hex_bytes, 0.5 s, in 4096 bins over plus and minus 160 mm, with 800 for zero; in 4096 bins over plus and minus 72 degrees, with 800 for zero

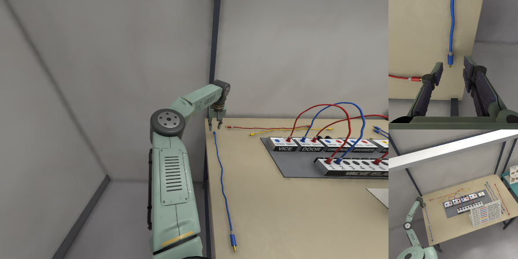R 121 441 668, 0 98 20, -100 0 -2, 40. Base. Camera 515, 0 57 82, 100 0 0

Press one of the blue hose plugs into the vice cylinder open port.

80D7F586B7FE7FD810AB3800800800
